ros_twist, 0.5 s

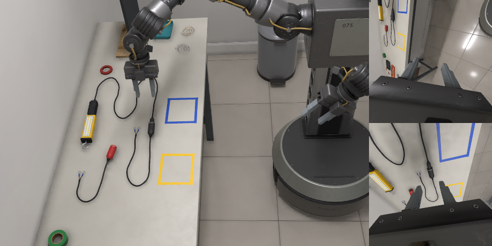R 321 -765 159, 24 1 -97, -3 100 0, 44. L 471 -205 192, -3 -61 -79, -1 80 -61, 57. Camera 1454 -429 1348, -64 -12 -76, -6 99 -10

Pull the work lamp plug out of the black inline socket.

right_twist: {linear: {x: 0.000, y: 0.000, z: -0.083}, angular: {x: 0.00, y: 0.00, z: 0.00}}
right_gripper: {position: 0.044}
left_twist: {linear: {x: -0.001, y: 0.000, z: -0.082}, angular: {x: 0.00, y: 0.00, z: 0.00}}
left_gripper: {position: 0.057}
